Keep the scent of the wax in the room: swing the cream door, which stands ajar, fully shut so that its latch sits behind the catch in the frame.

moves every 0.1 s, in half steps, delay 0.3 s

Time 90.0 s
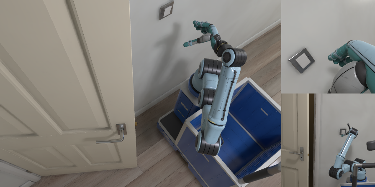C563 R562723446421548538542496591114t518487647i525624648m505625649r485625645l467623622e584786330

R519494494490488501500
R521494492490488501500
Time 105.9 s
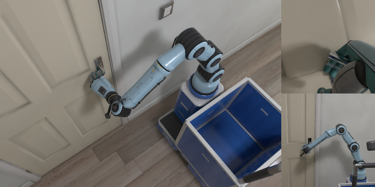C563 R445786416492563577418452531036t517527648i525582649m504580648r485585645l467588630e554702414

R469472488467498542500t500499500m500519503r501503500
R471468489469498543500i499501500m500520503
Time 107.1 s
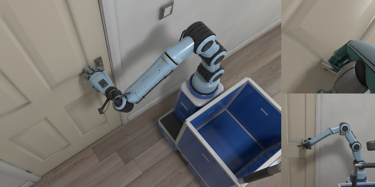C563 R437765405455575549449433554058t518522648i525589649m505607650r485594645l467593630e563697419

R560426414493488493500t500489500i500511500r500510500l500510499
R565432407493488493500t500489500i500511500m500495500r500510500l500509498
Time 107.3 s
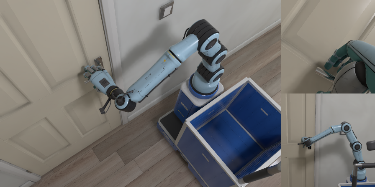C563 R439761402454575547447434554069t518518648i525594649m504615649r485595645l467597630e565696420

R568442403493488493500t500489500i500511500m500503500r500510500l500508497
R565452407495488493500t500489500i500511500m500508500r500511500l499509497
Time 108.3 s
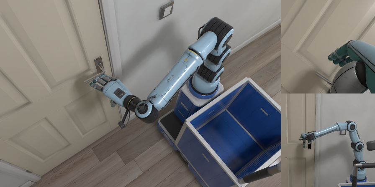C563 R458744375454581537437441551114t518487647i525624648m504624649r485625645l467623622e579691419

hold
hold
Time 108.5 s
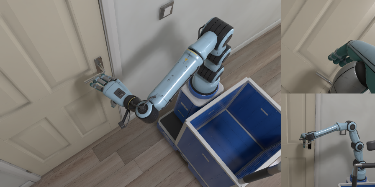C563 R458744375454581537437441551114t518487647i525624648m504624649r485625645l467623622e579691419

hold
hold
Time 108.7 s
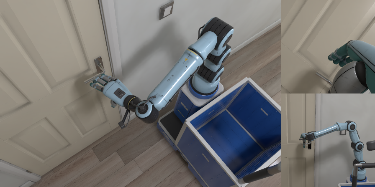C563 R458744375454581537437441551114t518487647i525624648m504624649r485625645l467623622e579691419

hold
hold
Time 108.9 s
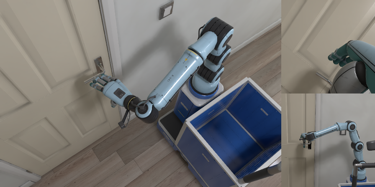C563 R458744375454581537437441551114t518487647i525624648m504624649r485625645l467623622e579691419

hold
hold
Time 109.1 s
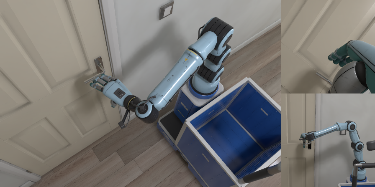C563 R458744375454581537437441551114t518487647i525624648m504624649r485625645l467623622e579691419

done
